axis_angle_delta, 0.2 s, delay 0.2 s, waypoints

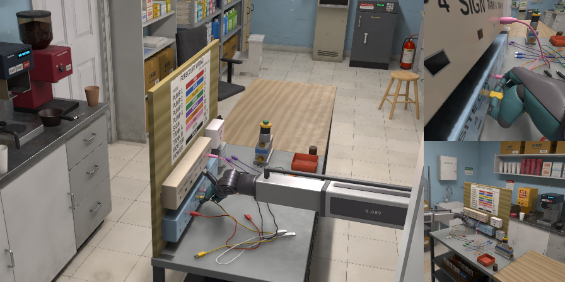R 849 -217 60, 63 3 -77, -4 -100 -8, 0, tips 16 37 103, 19 60 103, 7 32 69, -8 29 63, -17 31 56. Base. Camera 385 1385 1028, 24 -89 -40, -96 -27 2

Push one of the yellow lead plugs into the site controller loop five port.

position: 0.0 0.0 0.0; rotation: -0.18 -0.04 0.98 2.6; thumb: 0.0 -0.1 0.0; index: 0.0 0.1 0.0; middle: 0.0 0.0 0.0; ring: 0.0 0.0 0.0; little: 0.0 0.0 -0.1
base: 0.0 0.0 0.0
